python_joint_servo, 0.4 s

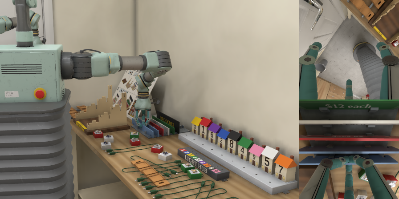R joints 92 72 -121 92 -110 72 9, 421 -503 34, 0 1 -100, -99 17 0, 0, tips 0 -8 144, 5 1 145, -10 5 146. L joints 111 7 -103 50 -108 118 -88, 615 70 340, 0 0 -100, 0 -100 0, 142, tips 0 82 147, 71 -41 147, -71 -41 147. Torso joints 447. Base. Camera -1553 -318 666, 96 -11 -24, -11 -99 1
right.servo_j([1.613, 1.261, -2.108, 1.608, -1.923, 1.260, 0.166])
right.gripper.move(0.000)
right.move_thumb(0.000, -0.008, 0.144)
right.move_index(0.005, 0.001, 0.145)
right.move_middle(-0.010, 0.005, 0.146)
left.servo_j([1.934, 0.129, -1.792, 0.878, -1.880, 2.056, -1.535])
left.gripper.move(0.142)
left.move_thumb(0.000, 0.082, 0.147)
left.move_index(0.071, -0.041, 0.147)
left.move_middle(-0.071, -0.041, 0.147)
torso.move(0.447)
base.move(0.000, 0.000, 0.000)

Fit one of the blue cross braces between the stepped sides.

right.servo_j([1.697, 1.292, -2.101, 1.647, -1.951, 1.368, 0.128])
right.gripper.move(0.033)
right.move_thumb(0.000, 0.017, 0.127)
right.move_index(-0.026, -0.015, 0.115)
right.move_middle(0.024, -0.014, 0.116)
left.servo_j([1.934, 0.130, -1.791, 0.880, -1.880, 2.055, -1.533])
